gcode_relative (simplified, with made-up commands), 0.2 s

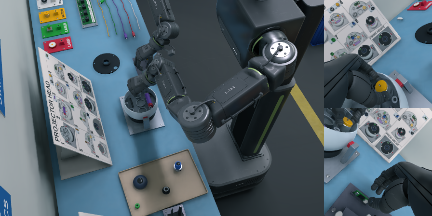R 403 -168 63, 7 0 -100, 100 1 7, 12, tips 13 27 104, 20 51 105, 6 52 105, -9 34 55, -18 33 50. L 466 -34 99, -3 -17 -98, -99 17 0, 10, tips 13 -23 104, 13 -53 106, 5 -38 52, -9 -36 47, -18 -35 43. Base. Camera 599 774 1202, -15 -53 -83, -96 28 0

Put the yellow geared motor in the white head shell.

T1 G91 G1 X0.0 Y0.0 Z0.0 A0.0 B0.0 C0.0 S12.0
T2 G91 G1 X0.5 Y0.0 Z-0.9 A0.0 B0.0 C0.0 S0.0
